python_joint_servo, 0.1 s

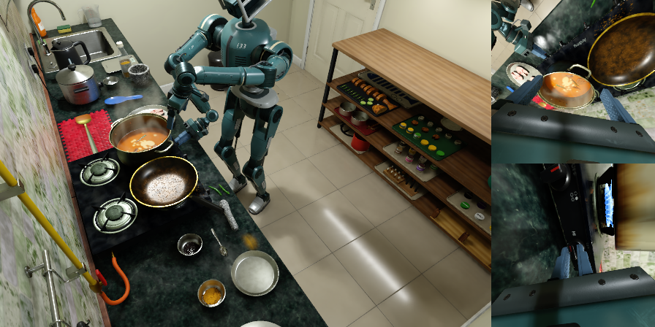R joints 84 -10 -132 87 -150 92 48, 513 11 917, 88 -24 -40, 39 -11 92, 15. L joints 112 30 -98 58 -64 88 146, 602 187 1217, 13 -28 -95, 90 44 -1, 110. Torso joints 468. Base. Camera 1127 1065 1992, -50 -48 -72, -70 72 0
right.servo_j([1.472, -0.166, -2.305, 1.517, -2.624, 1.605, 0.831])
right.gripper.move(0.015)
left.servo_j([1.959, 0.527, -1.719, 1.018, -1.121, 1.532, 2.546])
left.gripper.move(0.110)
torso.move(0.468)
base.move(0.000, 0.000, 0.000)

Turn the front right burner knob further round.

right.servo_j([1.471, -0.168, -2.304, 1.514, -2.625, 1.613, 0.834])
right.gripper.move(0.014)
left.servo_j([1.960, 0.528, -1.719, 1.021, -1.122, 1.531, 2.547])
